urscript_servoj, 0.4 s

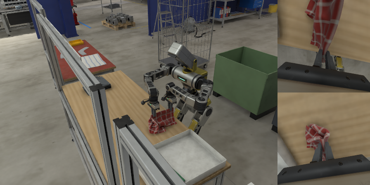R joints 93 -6 -86 59 -90 95 71, 484 78 925, 0 -1 -100, -11 -99 1, 11. L joints 93 36 -85 125 -83 95 -97, 326 97 924, 0 0 -100, -10 -100 0, 12. Torso joints 338. Base. Camera 1315 1222 1977, -45 -73 -51, -83 55 -6
servoj([1.6249, -0.1040, -1.4980, 1.0256, -1.5626, 1.6618, 1.2371]) # right
rq_move(230) # right
servoj([1.6292, 0.6330, -1.4752, 2.1806, -1.4562, 1.6548, -1.6858]) # left
rq_move(228) # left
set_torso([0.338])
set_base([0.000, 0.000, 0.0000])

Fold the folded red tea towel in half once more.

servoj([1.5772, -0.0097, -1.5247, 1.1420, -1.5864, 1.6219, 1.2568]) # right
rq_move(242) # right
servoj([1.5775, 0.5490, -1.5232, 2.1529, -1.5379, 1.6133, -1.6364]) # left
rq_move(239) # left
set_base([0.000, 0.000, 0.0004])
